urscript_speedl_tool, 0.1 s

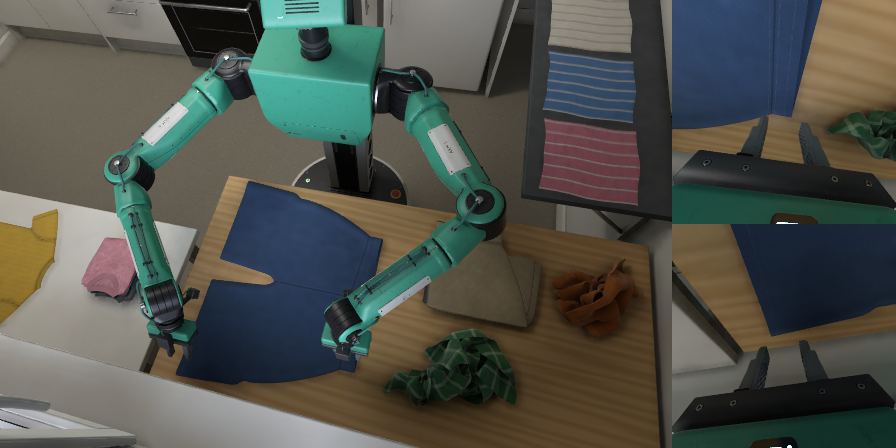R -520 1122 181, -11 88 -46, 97 0 -23, 42. L -75 1115 175, -4 98 -17, 97 0 -24, 42. Base. Camera 1984, -9 90 43, 100 9 0

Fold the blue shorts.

speedl(in_tool([-0.034, -0.005, 0.064, 0.00, 0.00, 0.00]), a=5) # right
rq_move(159) # right
speedl(in_tool([-0.024, -0.014, 0.035, 0.00, 0.00, 0.00]), a=5) # left
rq_move(157) # left
set_base([0.000, 0.000, 0.00])
